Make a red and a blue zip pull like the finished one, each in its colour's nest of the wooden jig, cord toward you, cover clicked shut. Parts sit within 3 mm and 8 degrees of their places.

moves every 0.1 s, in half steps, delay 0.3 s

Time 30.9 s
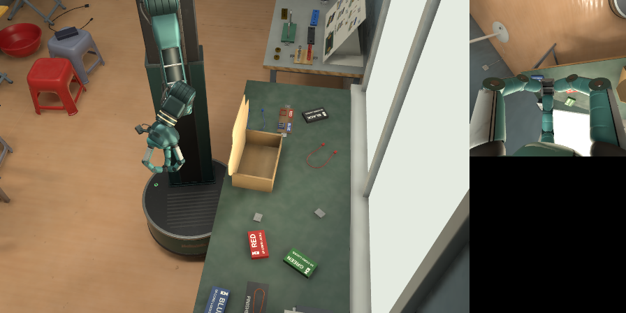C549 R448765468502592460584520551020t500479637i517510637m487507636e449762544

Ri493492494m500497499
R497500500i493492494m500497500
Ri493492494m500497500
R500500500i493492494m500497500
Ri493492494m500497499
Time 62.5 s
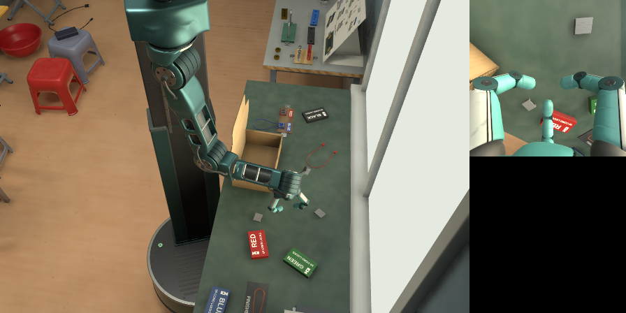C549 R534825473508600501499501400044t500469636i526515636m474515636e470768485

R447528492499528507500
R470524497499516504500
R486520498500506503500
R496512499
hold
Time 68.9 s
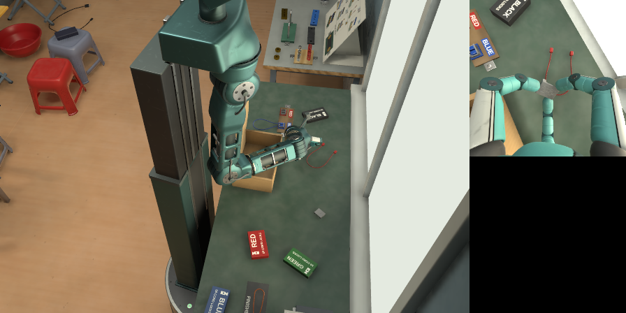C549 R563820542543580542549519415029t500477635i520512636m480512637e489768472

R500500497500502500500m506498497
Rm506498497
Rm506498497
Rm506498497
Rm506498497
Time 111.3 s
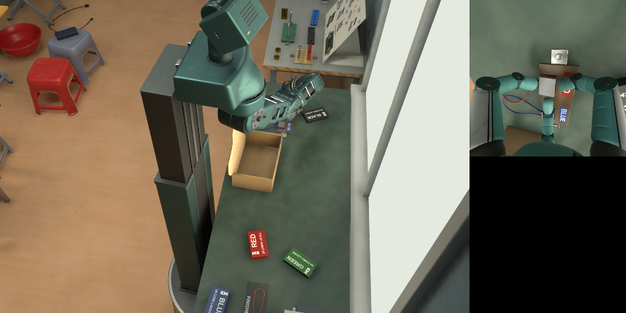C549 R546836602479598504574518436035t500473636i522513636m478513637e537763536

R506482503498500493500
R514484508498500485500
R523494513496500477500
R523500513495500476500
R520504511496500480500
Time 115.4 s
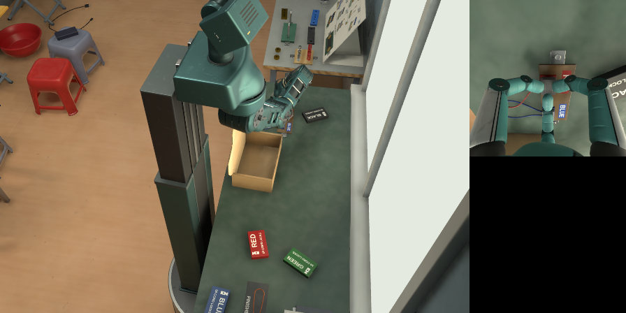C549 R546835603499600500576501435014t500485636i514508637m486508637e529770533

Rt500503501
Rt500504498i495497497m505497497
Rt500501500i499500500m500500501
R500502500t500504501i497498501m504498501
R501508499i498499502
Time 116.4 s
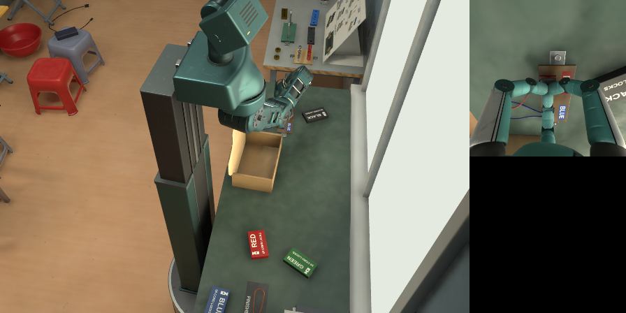C549 R546836603499600501576501435000t500492637i508504637m493504637e530770534

hold
Rt500511492i484491487m517490487
hold
hold
R498494496t500508495i487493491m513492491
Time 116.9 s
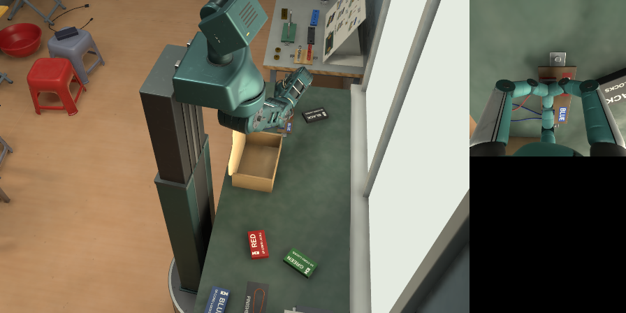C549 R546836603500600501576501435000t500494635i506504635m494504635e530769534

R498464496500498500500t500493506i502501504m498501504
R497434492510492495500t500475512i523513513m477513513
R494418480522486491500t500467513i530518514m469518514
R489420468532480486500i526515509
R486432460542472479500
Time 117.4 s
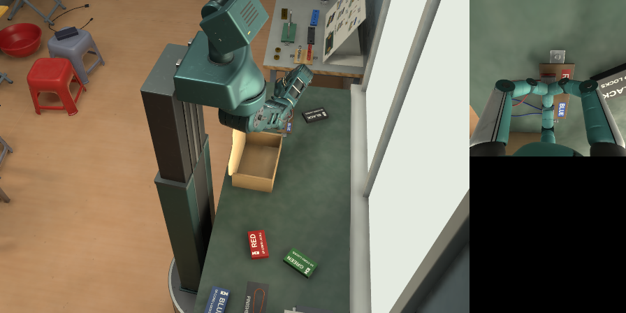C549 R546829603501600504578502437010t500485641i511506641m489506640e528773531

R484446455547468473500
R484456452550466467500
R484464455545468466500t500498500
R486472465536476470500
R491480478525486479500
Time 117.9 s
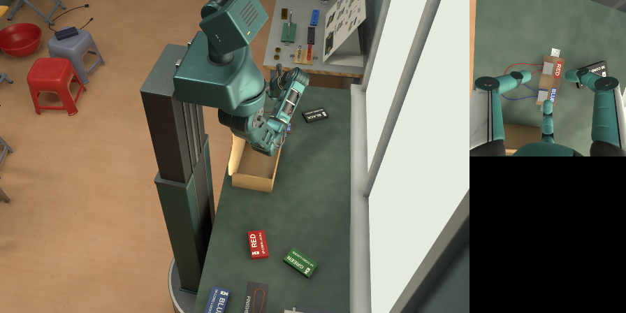C549 R543812594515589543592503460067t500459650i537521650m463521650e519789511

R497490492512494490500
hold
R501502501
hold
hold
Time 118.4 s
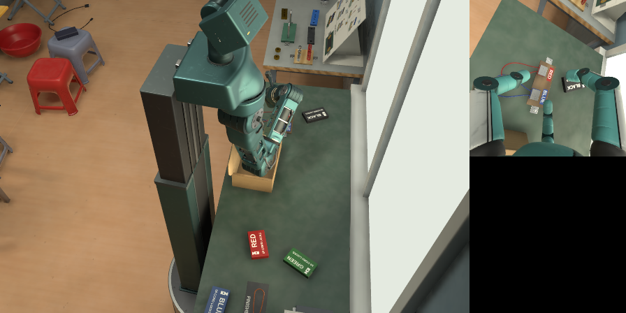C549 R541807589523576562596494472068t500458650i537521650m463521650e514794500

hold
hold
hold
hold
hold
hold
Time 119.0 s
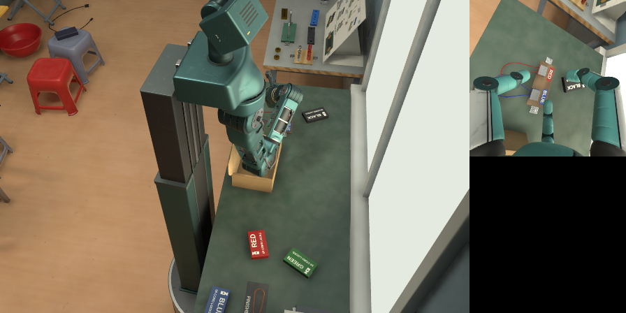C549 R541807589523576561596495472068t500458650i537521650m463521650e514794500

hold
hold
hold
hold
hold
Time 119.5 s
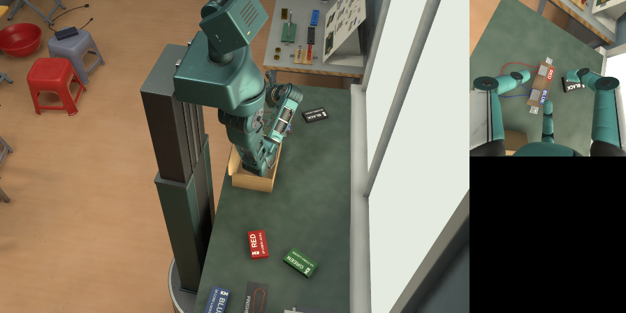C549 R541807589523576561596495471068t500458650i537521650m463521650e514794500

hold
hold
hold
hold
hold
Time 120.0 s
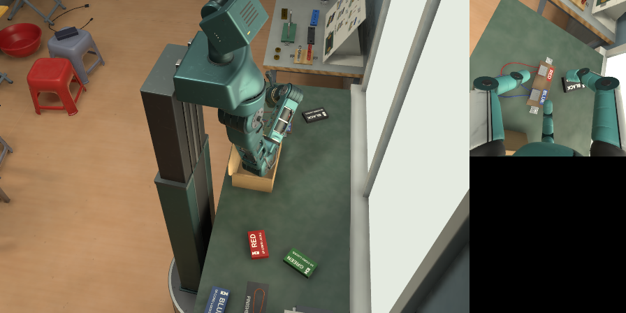C549 R541807589523576561596495471068t500458650i537521650m463521650e514794500

done
